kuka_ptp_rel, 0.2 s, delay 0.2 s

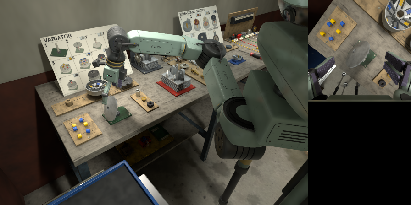R joints 82 105 -74 105 -77 90 29, 691 -211 968, 22 -1 -98, -4 -100 0, 120. Torso joints 606. Base. Camera 405 413 1449, 13 -78 -62, -98 -18 2

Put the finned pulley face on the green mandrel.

PTP_REL {A1 -6.83, A2 1.03, A3 -3.62, A4 -6.69, A5 1.13, A6 6.51, A7 -8.88}
